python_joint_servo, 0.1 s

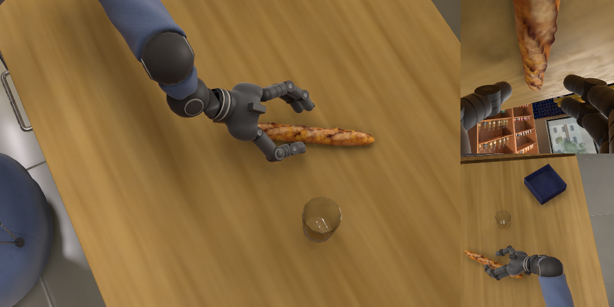R joints 97 -19 88 122 65 -40 137, 721 -680 60, 63 -48 -60, 71 67 21, 61, tips 0 -43 176, 15 41 178, -15 41 178. Torso joints 531. Camera 224 -1089 1454, 24 30 -92, 76 -65 -2
arm.servo_j([1.699, -0.331, 1.544, 2.135, 1.127, -0.696, 2.387])
arm.gripper.move(0.061)
arm.move_thumb(0.000, -0.043, 0.176)
arm.move_index(0.015, 0.041, 0.178)
arm.move_middle(-0.015, 0.041, 0.178)
torso.move(0.531)

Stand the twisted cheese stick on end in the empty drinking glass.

arm.servo_j([1.694, -0.332, 1.545, 2.134, 1.121, -0.701, 2.395])
arm.gripper.move(0.062)
